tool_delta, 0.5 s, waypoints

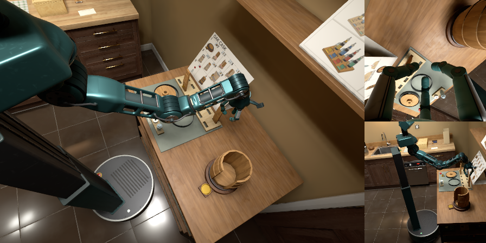R 315 683 444, 2 100 -7, -81 -2 -58, 31, tips 0 -24 153, 21 12 153, -21 12 153. Base. Camera 925, 10 86 49, 99 -12 0

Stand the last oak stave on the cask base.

R424460533510503500499t500500500i500500500m500500500 B500500500
